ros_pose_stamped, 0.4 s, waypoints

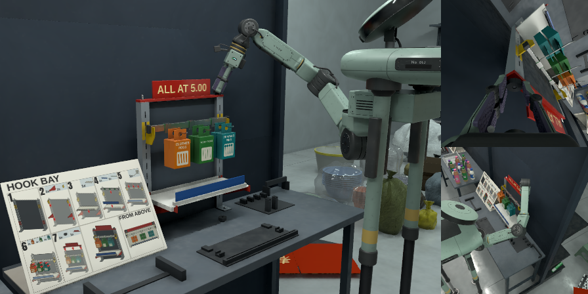R 753 144 474, 28 33 -90, -77 63 -1, 30. Base. Camera -479 1303 575, 71 -67 -19, -69 -73 0
pose: {position: {x: 0.7527, y: 0.1438, z: 0.4741}, orientation: {x: -0.419, y: 0.880, z: 0.092, w: 0.205}}
gripper: {position: 0.0303}
base: {forward: 0.0000, left: 0.0000, turn_left: 0.000}

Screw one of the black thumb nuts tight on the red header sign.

pose: {position: {x: 0.7522, y: 0.1446, z: 0.4741}, orientation: {x: -0.350, y: 0.909, z: 0.079, w: 0.210}}
gripper: {position: 0.0200}
base: {forward: -0.0001, left: -0.0001, turn_left: 0.000}
